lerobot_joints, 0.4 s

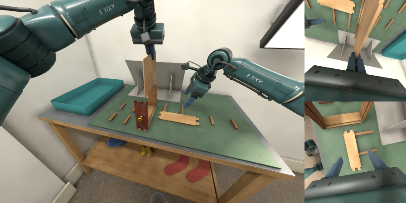R joints 92 40 -72 92 -90 85 -28, 547 -138 160, 28 30 -91, 95 -21 23, 78. L joints 120 10 -85 59 -90 88 -141, 601 30 338, 53 -11 -84, 20 98 0, 3. Torso joints 260. Base. Camera 119 4 410, 84 4 -53, 5 -100 0
{"right_j1.pos": 91.8, "right_j2.pos": 39.7, "right_j3.pos": -71.8, "right_j4.pos": 91.7, "right_j5.pos": -90.5, "right_j6.pos": 85.2, "right_j7.pos": -28.0, "right_grip.pos": 71, "left_j1.pos": 119.9, "left_j2.pos": 10.3, "left_j3.pos": -85.4, "left_j4.pos": 59.1, "left_j5.pos": -89.8, "left_j6.pos": 87.9, "left_j7.pos": -140.9, "left_grip.pos": 3, "t1.pos": 260.4, "forward.pos": 0.0, "left.pos": 0.0, "turn_left.pos": 0.0}

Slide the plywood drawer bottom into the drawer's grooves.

{"right_j1.pos": 91.9, "right_j2.pos": 39.7, "right_j3.pos": -71.8, "right_j4.pos": 91.8, "right_j5.pos": -90.5, "right_j6.pos": 85.2, "right_j7.pos": -27.9, "right_grip.pos": 71, "left_j1.pos": 118.5, "left_j2.pos": 12.9, "left_j3.pos": -86.0, "left_j4.pos": 65.2, "left_j5.pos": -90.9, "left_j6.pos": 86.0, "left_j7.pos": -137.5, "left_grip.pos": 0, "t1.pos": 260.4, "forward.pos": 0.0, "left.pos": -0.2, "turn_left.pos": 0.0}
